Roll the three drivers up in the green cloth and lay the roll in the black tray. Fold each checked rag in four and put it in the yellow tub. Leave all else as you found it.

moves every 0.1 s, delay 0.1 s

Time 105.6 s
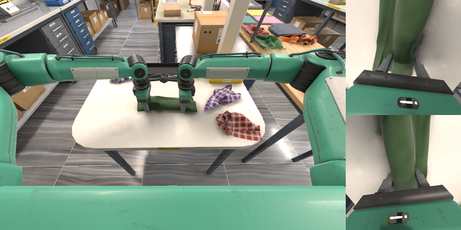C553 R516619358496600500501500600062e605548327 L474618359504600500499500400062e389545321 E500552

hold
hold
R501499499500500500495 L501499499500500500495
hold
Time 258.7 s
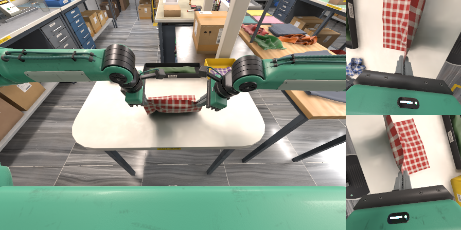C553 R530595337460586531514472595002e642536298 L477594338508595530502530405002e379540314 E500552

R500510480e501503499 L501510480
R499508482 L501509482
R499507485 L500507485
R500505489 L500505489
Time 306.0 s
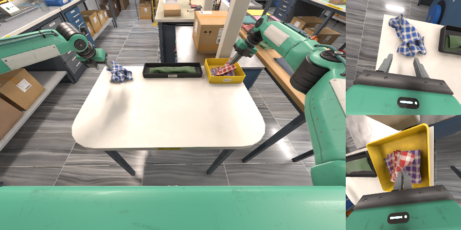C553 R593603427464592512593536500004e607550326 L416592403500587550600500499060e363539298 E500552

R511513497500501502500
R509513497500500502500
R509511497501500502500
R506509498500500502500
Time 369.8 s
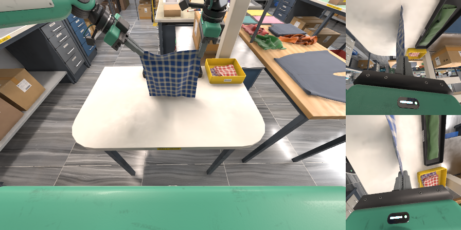C553 R532563374492598517501483599002e603488302 L476561375565575513501483598002e375514300 E500552

R501514485502500500500 L501514485
R501514483502500500500 L501514483502500500500
R501515481502500500500 L500514482502500500500
R500516480 L500515481e493501493
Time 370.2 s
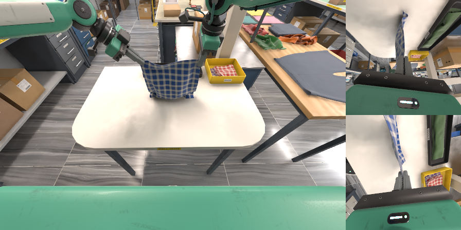C553 R532569368492598520502481598002e605487300 L475567369565575515501480598002e371516297 E500552

R500516480501499500500 L501516479501500500500
R501517479 L501517478
R501519476 L501519476
R500520474 L501520475
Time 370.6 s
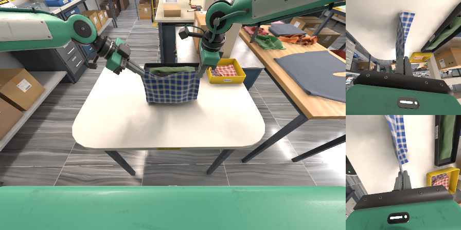C553 R532577360492597521501479598002e607486298 L475575360565575516501479598002e367517294 E500552

R500519474 L501519474
R501519474 L501519474
R501517475 L500517475
R501515477500500500500 L501515476e492510495
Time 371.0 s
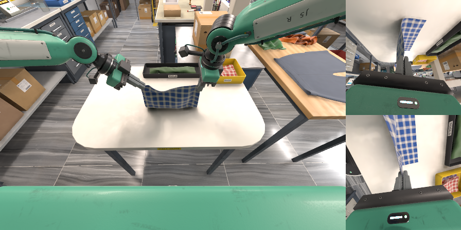C553 R531586349492597521501479598002e606485297 L475584350565575516501479598002e364519291 E500552

R501514478 L501513477
R500513478e493495499 L501513478
R500512478 L501512478e494508496
R501511478 L500511478e493513496
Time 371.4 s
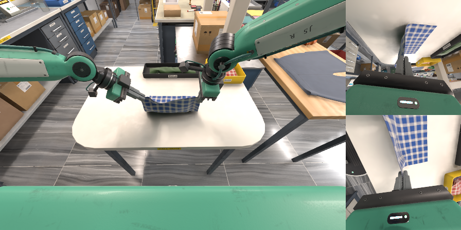C553 R531592340492598521501479598002e604483296 L475590341565575516501479598002e361522288 E500552

R500511478e488492497 L500511478
R500510479e471479491 L501509480
R501509481e462474486 L501508482e495509497
R501506485e467480488 L500507484e494514498
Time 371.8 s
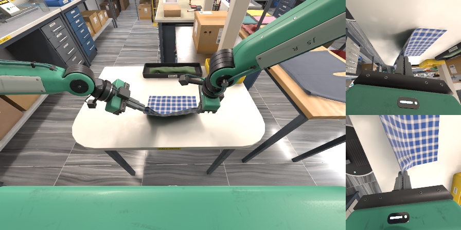C553 R531597331491597521501479598002e593475292 L475595332564575516501479598002e359525286 E500552

R500504489499500500500e482491494 L500506488e496511498
R501501494e495498500 L501502493
Re500501502
R501500498 L502500498
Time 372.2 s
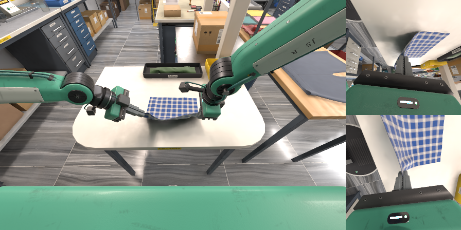C553 R531599328492598520501480598002e589472290 L475597328565575516501479598002e358528285 E500552

hold
hold
hold
hold
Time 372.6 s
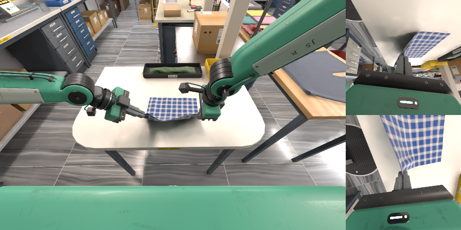C553 R531599328492598520501480598002e588472290 L475597328564575515501479598002e358528285 E500552

R502499501 L501497502499500500500
R502498503499500500500 L501496504498500500500
R502496506496500500500 L501495508496500500500
R502495510494500500500 L501494512494500500500
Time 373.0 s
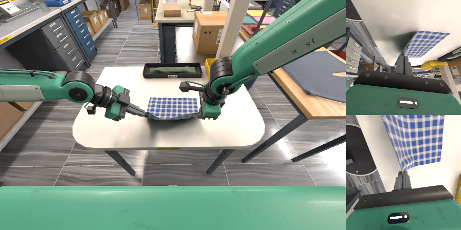C553 R532598329492598517501483599002e592474292 L475596330565575513501482598002e358528287 E500552

R503494514493500500500 L502493515492500500500
R503494515491500500500 L501493517491500500500
R502494515490500501500 L501494517491500500500
R502496516490500501500 L501496518490499500500
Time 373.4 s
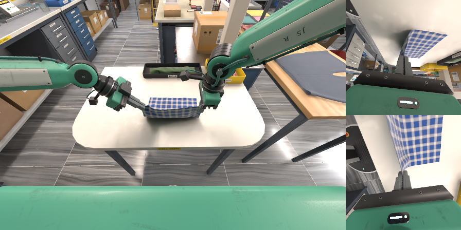C553 R532596336491600504501496600002e601483297 L476593337565576503501495600002e361529291 E500552

R502498518489499500500 L501499520489499501500
R502501519487499500500 L501501521487500500500
R501503522485500500500e508539529 L502503524484500500500
R501504524484500500500e509549533 L501505526483500500500
